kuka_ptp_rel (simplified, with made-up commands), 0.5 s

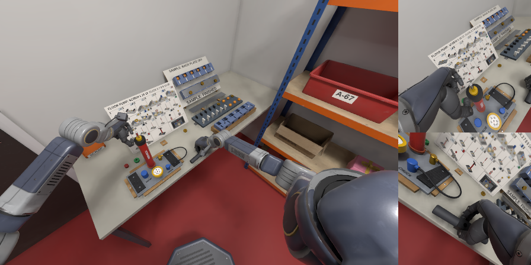R joints 47 47 -87 66 53 -39 -7, 575 -192 782, 0 0 -100, 89 46 0, 20, tips 15 28 124, 24 63 126, 6 63 125, -10 43 56, -22 42 50. L joints 42 62 -73 92 48 -67 51, 585 116 1013, 1 -34 -94, -100 -3 0, 20, tips 17 -23 107, 17 -71 108, 6 -44 74, -10 -40 66, -22 -39 59. Torso joints 638. Base. Camera 110 -25 1498, 64 -21 -74, -31 -95 0

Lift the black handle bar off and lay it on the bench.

R: PTP_REL {A1 -0.45, A2 -0.38, A3 0.07, A4 -0.97, A5 0.12, A6 0.70, A7 -0.48}
R: GRIP(5.0)
L: PTP_REL {A1 0.21, A2 -0.03, A3 0.02, A4 0.13, A5 0.09, A6 -0.05, A7 -0.13}
L: GRIP(19.8)
